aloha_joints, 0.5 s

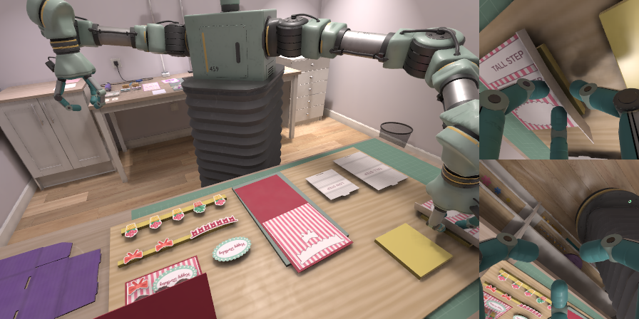R joints 105 59 -90 116 -119 122 46, 420 -298 248, 0 0 -100, -87 50 0, 44, tips 0 -30 133, 26 15 132, -25 15 132. L joints 78 74 -98 76 -134 104 -73, 376 639 38, -25 24 -94, 67 -66 -34, 25, tips 0 21 146, 17 -10 146, -18 -10 146. Torso joints 378. Base. Camera 882 365 459, -78 -34 -53, -36 93 -6
[1.367, 1.291, -1.704, 1.319, -2.343, 1.812, -1.266, 0.18, 0.000, 0.021, 0.146, 0.017, -0.010, 0.146, -0.018, -0.010, 0.146, 1.836, 1.035, -1.566, 2.027, -2.080, 2.127, 0.798, 0.31, 0.000, -0.030, 0.133, 0.026, 0.015, 0.132, -0.025, 0.015, 0.132, 0.378, 0.000, 0.000, 0.000]

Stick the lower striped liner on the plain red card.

[1.367, 1.291, -1.703, 1.319, -2.343, 1.810, -1.266, 0.06, 0.000, 0.013, 0.146, 0.010, -0.005, 0.146, -0.010, -0.006, 0.146, 1.836, 1.035, -1.566, 2.028, -2.079, 2.127, 0.798, 0.31, 0.000, -0.030, 0.132, 0.026, 0.015, 0.132, -0.026, 0.015, 0.132, 0.378, 0.000, 0.000, 0.000]
